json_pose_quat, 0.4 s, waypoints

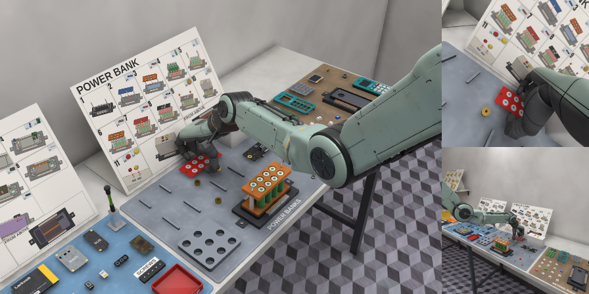R 745 -18 828, 0 0 -100, 99 17 0, 36, tips 20 18 136, 20 94 137, 8 52 90, -13 48 80. Base. Camera -53 497 1665, 62 -46 -64, -62 -79 -3
{"arm": {"position": [0.745, -0.018, 0.828], "rotation": [0.000, 0.645, 0.764, 0.002], "gripper": 0.036, "thumb": [0.020, 0.018, 0.136], "index": [0.020, 0.094, 0.137], "middle": [0.008, 0.052, 0.090], "ring": [-0.013, 0.048, 0.080]}, "base": [0.000, 0.000, 0.000]}

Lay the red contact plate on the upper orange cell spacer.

{"arm": {"position": [0.744, -0.018, 0.824], "rotation": [0.000, 0.645, 0.764, 0.001], "gripper": 0.029, "thumb": [0.022, 0.024, 0.129], "index": [0.022, 0.089, 0.130]}}
